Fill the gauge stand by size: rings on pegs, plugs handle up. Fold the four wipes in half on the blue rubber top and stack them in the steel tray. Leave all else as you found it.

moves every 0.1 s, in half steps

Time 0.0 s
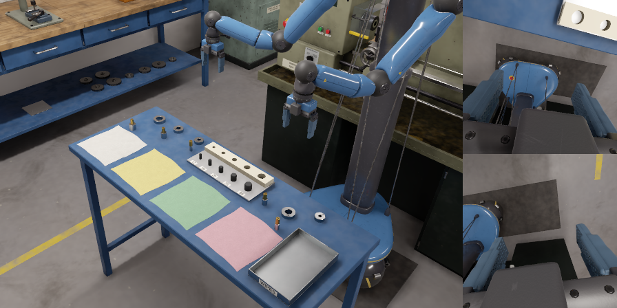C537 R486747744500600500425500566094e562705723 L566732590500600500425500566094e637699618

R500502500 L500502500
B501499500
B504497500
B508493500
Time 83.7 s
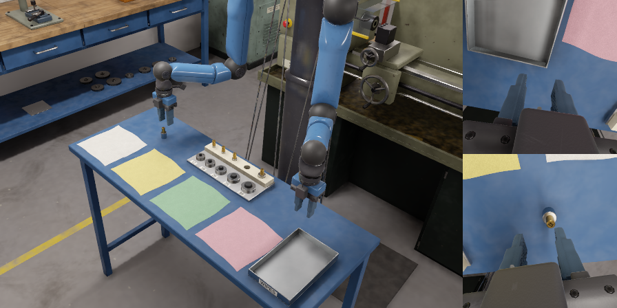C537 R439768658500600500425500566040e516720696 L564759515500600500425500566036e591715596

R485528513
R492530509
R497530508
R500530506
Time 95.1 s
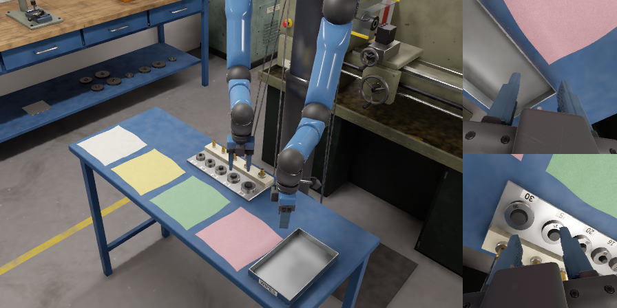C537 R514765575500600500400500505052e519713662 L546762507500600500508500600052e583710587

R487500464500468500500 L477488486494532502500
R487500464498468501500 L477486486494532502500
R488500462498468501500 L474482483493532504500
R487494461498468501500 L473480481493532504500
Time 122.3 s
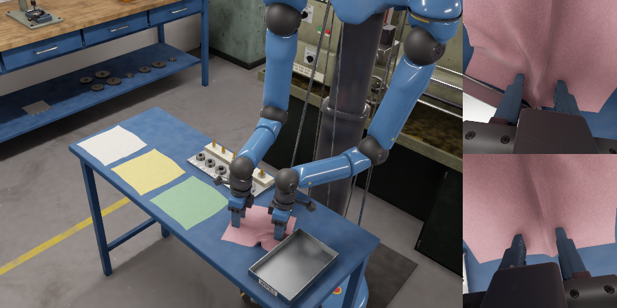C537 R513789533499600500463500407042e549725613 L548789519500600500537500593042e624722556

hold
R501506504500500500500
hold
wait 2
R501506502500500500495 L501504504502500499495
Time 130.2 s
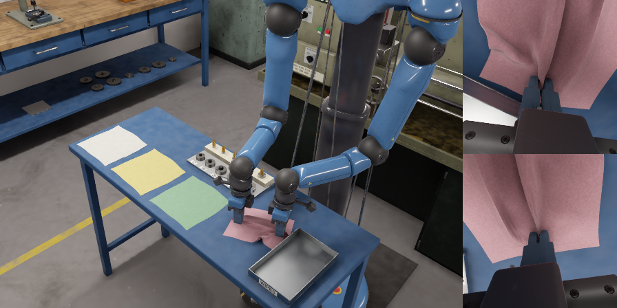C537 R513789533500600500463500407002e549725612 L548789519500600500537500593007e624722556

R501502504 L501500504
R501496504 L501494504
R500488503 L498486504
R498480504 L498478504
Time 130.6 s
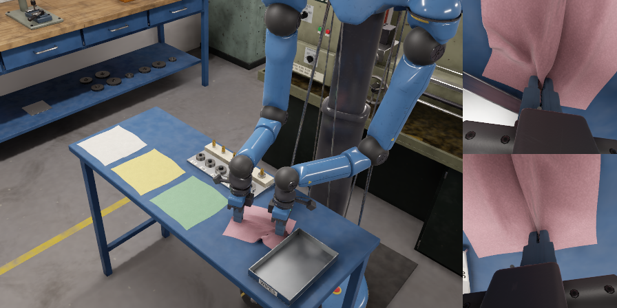C537 R513786533500600500463500407002e549725613 L548786519500600501537499593007e625723556

R500476506 L500474506
R501476507 L501476507
R501478507 L499476508
R498478507 L498476507
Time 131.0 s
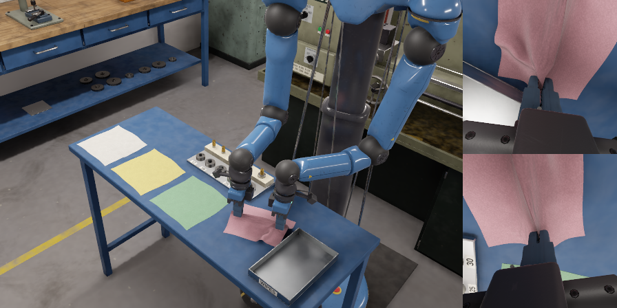C537 R513781534500600500463500407002e549725613 L548780519500600500537500593007e625723557

R499478511500506500500 L497476505500506500500
R502478514500510500500 L497476505500510500500
R504478517500512500500 L495478507500512500500
R504480520500512500500 L495478507499512498500
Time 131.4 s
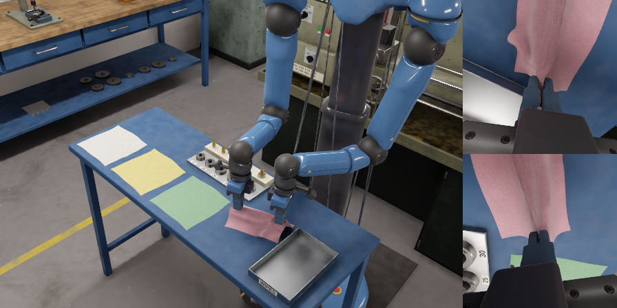C537 R513775537500600500456500410002e550725615 L546775520500600500544500590007e624722556

R503480521500512500500 L495478507499512498500
R504480520500512500500 L495480507500512500500
R503480519500512500500 L494478508500512500500
R503482519500512500500 L494480508500512500500
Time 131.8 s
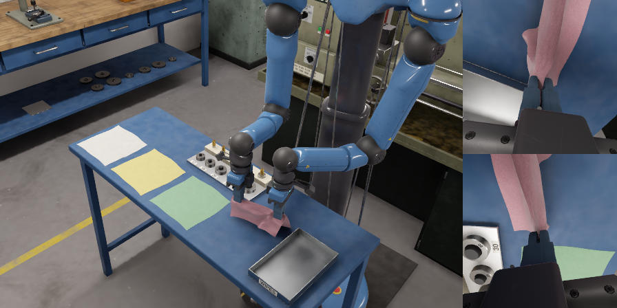C537 R513769540500600500448500415002e551725617 L545769521500600500552500586007e622722556

R503486516500508500500 L495484507500510500500
R502492511500506500500 L498490507
L498496504500502500500
R503502503
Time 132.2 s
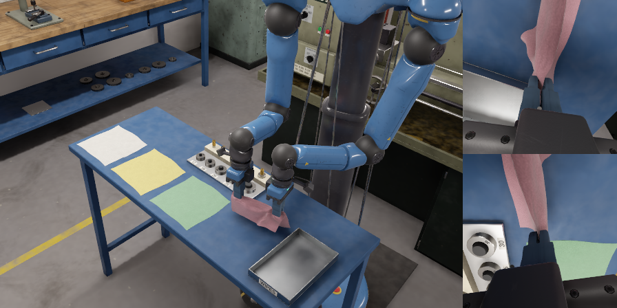C537 R513767542500600500444500417002e552725619 L544767521500600500555500584007e621721556

hold
hold
hold
hold
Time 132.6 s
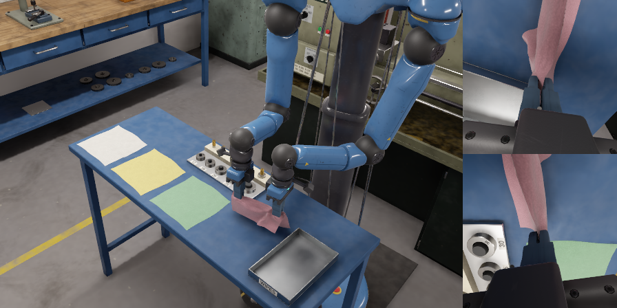C537 R513767542500600500445500417002e552725618 L544767521500600500555500584007e621721556

hold
hold
hold
hold
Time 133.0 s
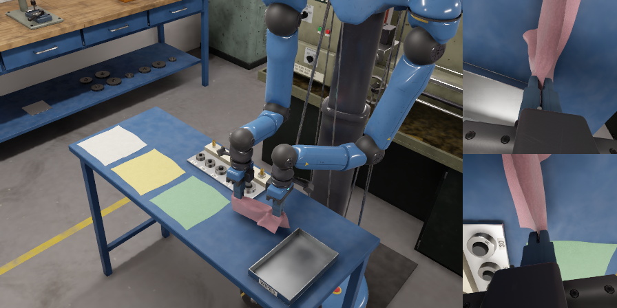C537 R513767542500600500445500417002e552725618 L544767521500600500555500584007e621721556

hold
hold
hold
R498504501 L498504501
R496508495 L497506497
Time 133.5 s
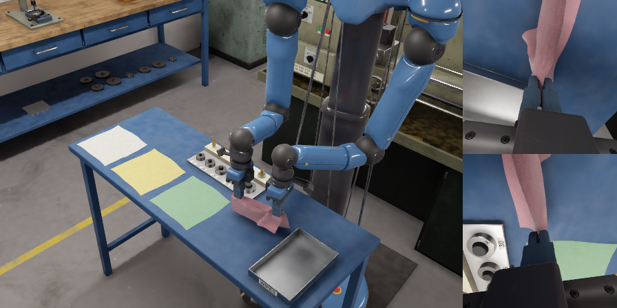C537 R513768542500600500445500417002e551725618 L544767521500600500555499584007e621721556

R494510490 L493508492
R492512488 L489510488
R489516488 L488514486
R489518488 L488516486
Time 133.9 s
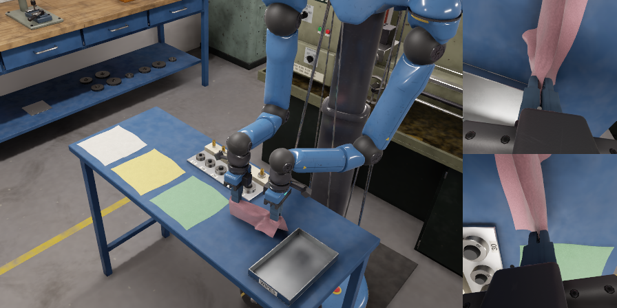C537 R511770538500600500445500417002e550725615 L542770517500600501555499584007e618721554

R491520487 L491518487
R491520487 L492518488
R491520487 L489518488
R489520488 L489520488
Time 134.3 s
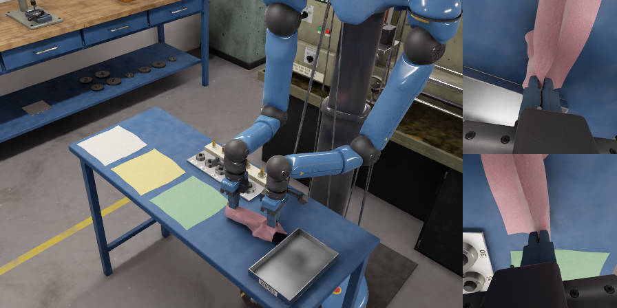C537 R508774535500600500445500417002e548725612 L540773514500600501555499584007e616719552

R489520488 L489520488
R491520487 L489518488
R491520487 L489518488
R491518487 L492518488
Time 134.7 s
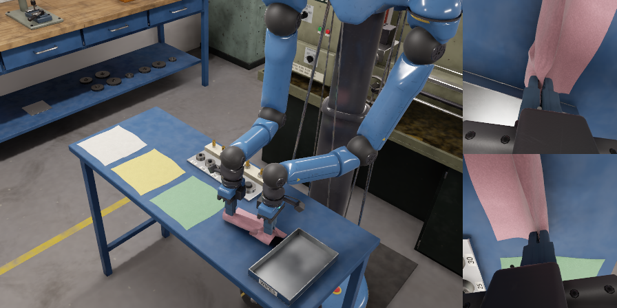C537 R506778531500600500445500417002e546725608 L537778510500600501555499584007e613718550

R489518488 L492518488
R489520488 L491518489
R490520485 L489516488
R491520487 L487514485
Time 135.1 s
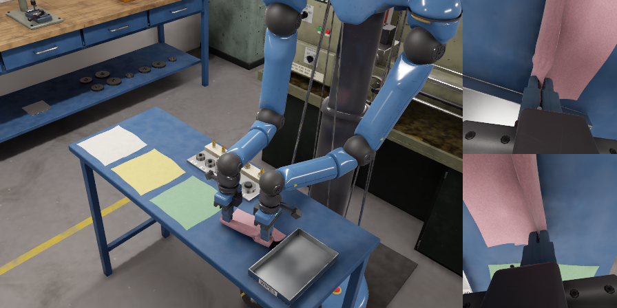C537 R503782527500600500445500417002e544725604 L535781506500600501555499584007e609716548

R491520487 L484512485498500501500
R491518487 L484508485497500503500
R489518488 L483506483497500505500
R489518488 L480500483
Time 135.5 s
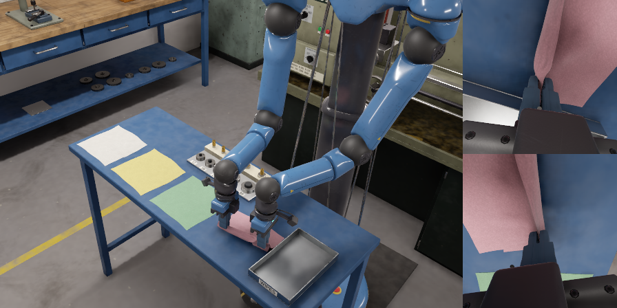C537 R501786524500600500445500417002e542724601 L532785502500600500555500584007e606714545

R495514491 L481494485
R498510494 L482488489497502505500
R499506498 L483482493
L485480495
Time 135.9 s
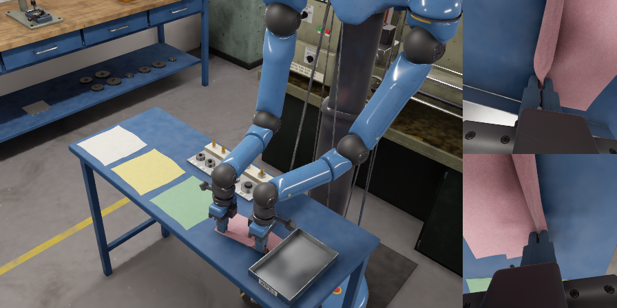C537 R499788522500600500445500417002e541724598 L531788501501600501555499583007e603712543

hold
hold
hold
hold
L482474492
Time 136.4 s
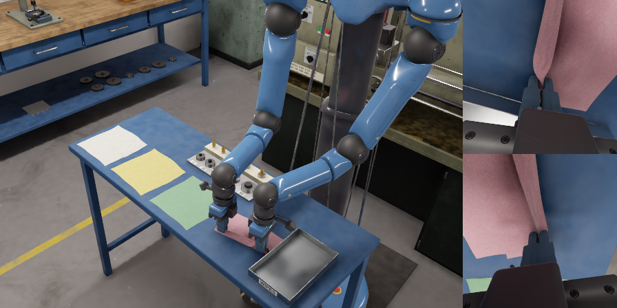C537 R499788522500600500445500417002e541724599 L531788501501600501555499583007e603712543

L482472492
hold
hold
hold
R498498501 L478472490495500510500
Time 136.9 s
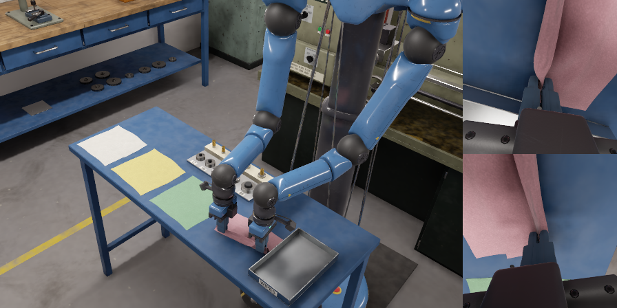C537 R499788522500600500445500417002e541724599 L531787501501600501555499583007e603712543

R495496497 L475468487
R491494492 L470464484
R488494492 L464462481495500510500
R486498491 L459460477494500511500
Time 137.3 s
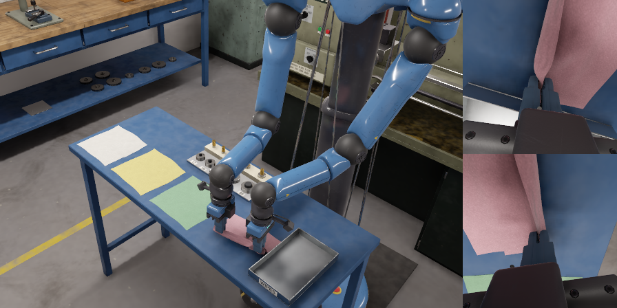C537 R497786520500600500445500417002e540723596 L528786499500600501555499583007e601710542

R486502491 L458462476494500511500
R489504494 L458462476493500514500
R492504497 L460460479
R496502498
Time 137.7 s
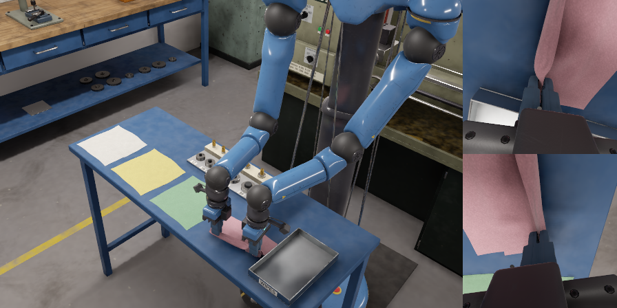C537 R494787517500600500445500417002e538722594 L525786496501600501555499583007e597707539

L468454485
hold
hold
R501502504500500500534 L466454485492500515529
hold
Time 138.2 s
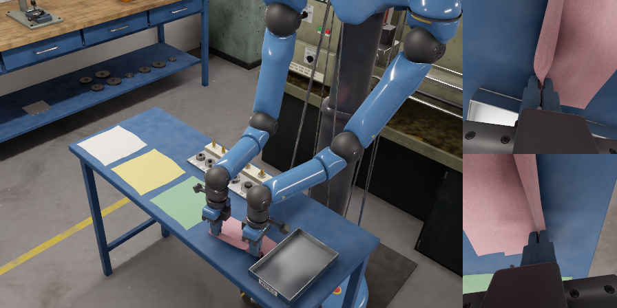C537 R494787517500600500445500417002e537722593 L526786496501600501555499583007e597707539

hold
R503502503
hold
hold
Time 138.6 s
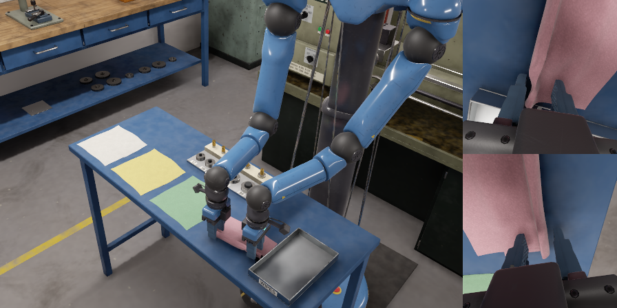C537 R494787517500600500445500417036e537722593 L526787496501600501555499583036e597707539

hold
hold
R503496503 L468448485
R501488502 L470442487492500512500
R500480503 L473438487
